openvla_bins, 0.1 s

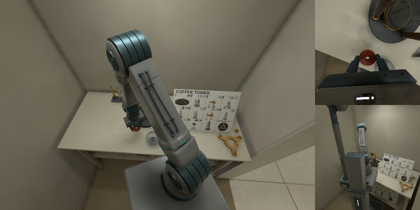R -135 140 839, 0 62 79, 88 -37 29, 50. Base. Head -19 52. Camera 862, 0 -62 -79

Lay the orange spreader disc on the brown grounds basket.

128 116 115 129 128 129 92 128 128 128 128 128
